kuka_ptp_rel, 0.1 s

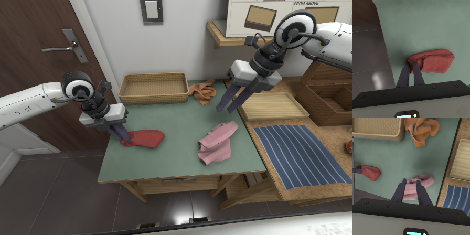R joints 93 58 -85 108 -81 82 -128, 458 -210 931, 9 25 -96, 0 -97 -25, 35. L joints 73 47 -80 107 -97 84 -123, 438 173 815, 0 -15 -99, -1 -99 15, 13. Torso joints 308. Base. Head -5 50. Camera 146 -7 1273, 64 -6 -77, -9 -100 0

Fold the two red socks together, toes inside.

L: PTP_REL {A1 -0.19, A2 0.12, A3 0.16, A4 0.14, A5 0.16, A6 -0.43, A7 0.05}
L: GRIP(6.8)
